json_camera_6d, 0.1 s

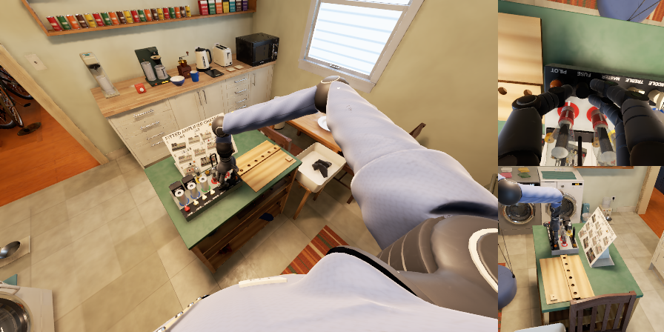R -118 79 965, -1 66 75, -72 52 -47, 28, tips 0 -26 177, 15 25 178, -15 25 178. Base. Head -17 49. Camera 1723, 1 -65 -76
{"arm": {"position": [-0.118, 0.079, 0.965], "rotation": [0.698, 0.543, -0.467, -0.716, 0.520, -0.465], "gripper": 0.028, "thumb": [0.000, -0.026, 0.177], "index": [0.015, 0.025, 0.178], "middle": [-0.015, 0.025, 0.178]}, "base": [0.000, 0.000, 0.000], "head": [-0.294, 0.847]}

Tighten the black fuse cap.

{"arm": {"position": [-0.118, 0.078, 0.966], "rotation": [0.940, 0.260, -0.222, -0.342, 0.706, -0.620], "gripper": 0.030, "thumb": [0.000, -0.027, 0.177], "index": [0.015, 0.026, 0.178], "middle": [-0.015, 0.026, 0.178]}, "base": [0.000, 0.000, 0.000], "head": [-0.294, 0.847]}
